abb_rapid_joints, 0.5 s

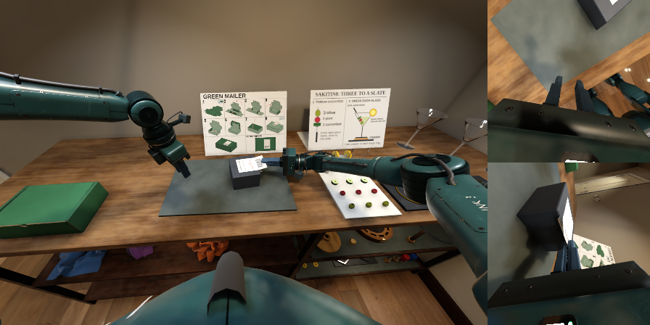R joints 75 35 -114 56 23 53 -40, 606 -125 92, 30 94 -18, -3 19 98, 0. L joints 119 37 -125 103 108 -60 10, 480 156 183, 12 -12 -99, -72 -69 0, 26. Torso joints 495. Base. Camera 112 -6 530, 75 -5 -66, -7 -100 0
T_ROB_R: MoveAbsJ [75.0,34.8,-114.3,55.7,22.8,52.6,-40.2], vmax, fine, tool0;
T_ROB_R: g_MoveTo 0.3;
T_ROB_L: MoveAbsJ [119.3,37.1,-125.4,103.4,107.9,-60.3,10.2], vmax, fine, tool0;
T_ROB_L: g_MoveTo 25.8;
Set_torso [494.6];
Set_base [0.0,0.0,0.0];

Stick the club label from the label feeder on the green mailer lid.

T_ROB_R: MoveAbsJ [78.4,37.7,-117.4,56.7,23.4,55.0,-39.2], vmax, fine, tool0;
T_ROB_R: g_MoveTo 0.0;
T_ROB_L: MoveAbsJ [119.5,37.3,-125.3,103.5,108.0,-60.5,10.1], vmax, fine, tool0;
Set_torso [493.0];
Set_base [0.0,0.2,0.0];
